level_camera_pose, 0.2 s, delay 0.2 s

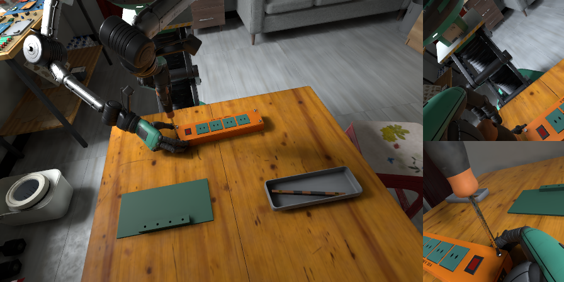R -162 532 477, 76 55 34, 40 1 -92, 68, tips 15 7 124, 24 92 125, 6 90 125, -10 43 56, -22 42 51. L -155 342 448, -5 100 3, 12 3 -99, 24, tips 14 -27 124, 23 -65 125, 6 -67 126, -10 -43 56, -21 -38 54. Base. Camera 1237, -8 77 64, 99 10 0
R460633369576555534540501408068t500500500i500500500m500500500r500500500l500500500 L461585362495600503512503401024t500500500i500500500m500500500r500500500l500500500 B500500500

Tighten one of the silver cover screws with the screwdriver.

R460633369576555534540502409054t500529496i499484500m500485498r500499500 L461584362495600501541503409009t503473491i498512496m500515494l501500500
